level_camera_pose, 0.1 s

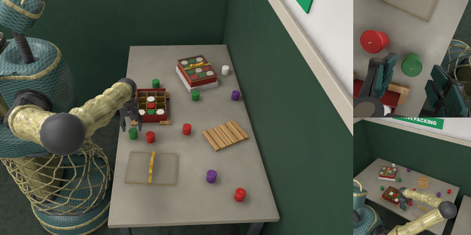R -202 1016 957, 1 100 0, -100 1 -5, 62. Base. Camera 1098, 1 71 71, 100 -1 0
R450754489501600500400501495062 B500500500

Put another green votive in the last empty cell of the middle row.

R450755489
